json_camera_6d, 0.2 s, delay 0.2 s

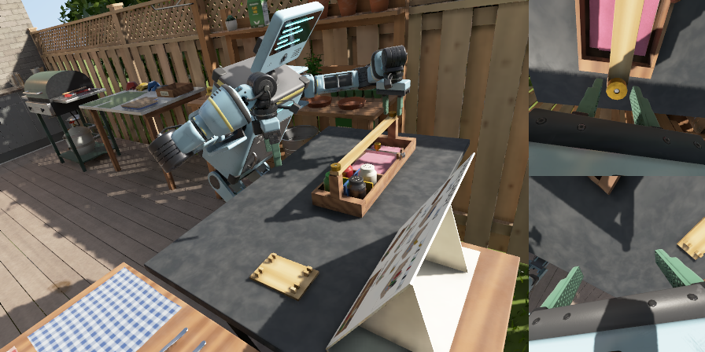R 26 -65 995, 16 87 46, 20 43 -88, 110. L 503 -253 1289, 17 86 47, -71 -23 67, 43. Base. Camera 1425, -17 -87 -47
{"right": {"position": [0.026, -0.065, 0.995], "rotation": [0.967, -0.235, 0.101, 0.196, 0.426, -0.883], "gripper": 0.110}, "left": {"position": [0.503, -0.253, 1.289], "rotation": [-0.687, 0.449, -0.571, -0.706, -0.229, 0.670], "gripper": 0.043}, "base": [0.000, 0.000, 0.000]}

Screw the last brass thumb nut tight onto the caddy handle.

{"right": {"position": [0.026, -0.065, 0.995], "rotation": [0.967, -0.235, 0.101, 0.196, 0.426, -0.883], "gripper": 0.110}, "left": {"position": [0.503, -0.253, 1.289], "rotation": [-0.677, 0.452, -0.581, -0.716, -0.223, 0.661], "gripper": 0.035}, "base": [0.000, 0.000, 0.000]}
